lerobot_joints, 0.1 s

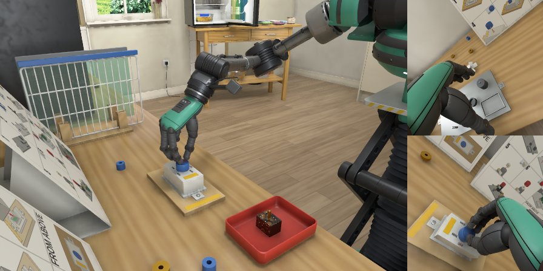R joints 31 52 -28 104 40 -66 30, 546 -291 88, -1 0 -100, 100 2 -1, 7, tips 15 35 124, 23 57 126, 6 57 125, -10 40 66, -21 39 59. L joints 22 26 0 131 25 -106 18, 456 247 210, 0 0 -100, -100 0 0, 96, tips 15 12 123, 21 -106 124, 4 -106 125, -13 -107 122, -28 -104 102. Torso joints 253. Base. Camera 849 259 420, -51 -76 -41, -83 56 -2
{"right_j1.pos": 30.8, "right_j2.pos": 52.5, "right_j3.pos": -28.5, "right_j4.pos": 104.0, "right_j5.pos": 40.1, "right_j6.pos": -66.2, "right_j7.pos": 29.8, "right_grip.pos": 8, "right_thumb_x.pos": 15.3, "right_thumb_y.pos": 34.8, "right_thumb_z.pos": 124.1, "right_index_x.pos": 23.5, "right_index_y.pos": 57.2, "right_index_z.pos": 125.6, "right_middle_x.pos": 5.9, "right_middle_y.pos": 57.5, "right_middle_z.pos": 125.2, "right_ring_x.pos": -9.7, "right_ring_y.pos": 40.0, "right_ring_z.pos": 65.9, "right_little_x.pos": -20.9, "right_little_y.pos": 38.8, "right_little_z.pos": 59.2, "left_j1.pos": 21.8, "left_j2.pos": 26.0, "left_j3.pos": -0.3, "left_j4.pos": 131.4, "left_j5.pos": 25.0, "left_j6.pos": -105.7, "left_j7.pos": 17.8, "left_grip.pos": 100, "left_thumb_x.pos": 15.0, "left_thumb_y.pos": 12.0, "left_thumb_z.pos": 123.1, "left_index_x.pos": 21.1, "left_index_y.pos": -105.7, "left_index_z.pos": 124.2, "left_middle_x.pos": 4.0, "left_middle_y.pos": -106.2, "left_middle_z.pos": 125.3, "left_ring_x.pos": -12.6, "left_ring_y.pos": -106.9, "left_ring_z.pos": 121.5, "left_little_x.pos": -28.1, "left_little_y.pos": -104.4, "left_little_z.pos": 102.2, "t1.pos": 253.3, "forward.pos": 0.0, "left.pos": 0.0, "turn_left.pos": 0.0}

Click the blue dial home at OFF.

{"right_j1.pos": 30.2, "right_j2.pos": 52.0, "right_j3.pos": -28.9, "right_j4.pos": 103.1, "right_j5.pos": 39.4, "right_j6.pos": -65.0, "right_j7.pos": 29.6, "right_grip.pos": 5, "right_thumb_x.pos": 15.3, "right_thumb_y.pos": 38.5, "right_thumb_z.pos": 123.6, "right_index_x.pos": 23.5, "right_index_y.pos": 55.4, "right_index_z.pos": 125.1, "right_middle_x.pos": 5.9, "right_middle_y.pos": 56.1, "right_middle_z.pos": 124.7, "right_ring_x.pos": -9.7, "right_ring_y.pos": 40.7, "right_ring_z.pos": 65.9, "right_little_x.pos": -21.4, "right_little_y.pos": 39.1, "right_little_z.pos": 59.6, "left_j1.pos": 21.9, "left_j2.pos": 26.0, "left_j3.pos": -0.4, "left_j4.pos": 131.3, "left_j5.pos": 25.0, "left_j6.pos": -105.7, "left_j7.pos": 17.8, "left_grip.pos": 100, "left_thumb_x.pos": 15.0, "left_thumb_y.pos": 12.0, "left_thumb_z.pos": 123.1, "left_index_x.pos": 21.1, "left_index_y.pos": -105.7, "left_index_z.pos": 124.2, "left_middle_x.pos": 4.0, "left_middle_y.pos": -106.2, "left_middle_z.pos": 125.3, "left_ring_x.pos": -12.6, "left_ring_y.pos": -106.9, "left_ring_z.pos": 121.5, "left_little_x.pos": -28.1, "left_little_y.pos": -104.4, "left_little_z.pos": 102.2, "t1.pos": 253.3, "forward.pos": 0.0, "left.pos": 0.0, "turn_left.pos": 0.0}
